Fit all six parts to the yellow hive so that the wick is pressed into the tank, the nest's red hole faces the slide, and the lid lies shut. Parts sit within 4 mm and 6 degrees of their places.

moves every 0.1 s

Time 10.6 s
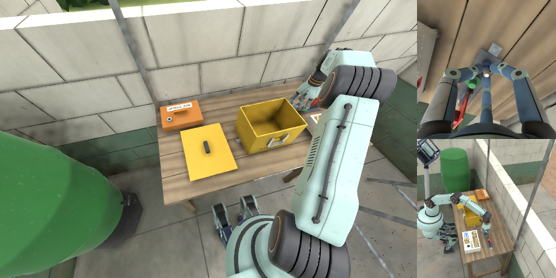C557 R621639394500600500473500596014t500485647i513507647m487508647e582553319

Rt500505500i495498500m504497500
Rt500505500i495498500m504497500
Rt500507497i491495495m509495495
Rt500521487i474484479m527485479
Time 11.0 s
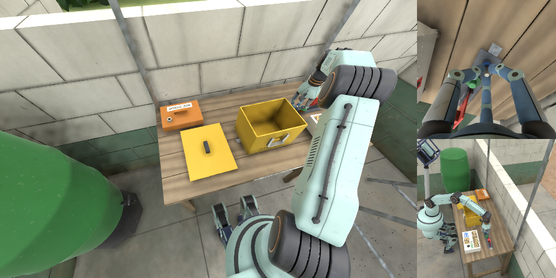C557 R621639394500600500473500596008t500489647i510506648m489506648e582553319

Rt500533474i461477459m539478459
Rt500535469i459476452m542476452
R500498500t500534470i459477453m541476453
R500490500t500533472
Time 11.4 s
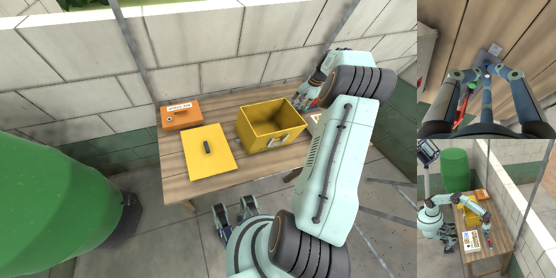C557 R621639394500600500473500596004t500492645i509505646m491507646e582553319

R500478500
R497464499501498499500t500532473
R493453498503495499500
R484451497504491498500
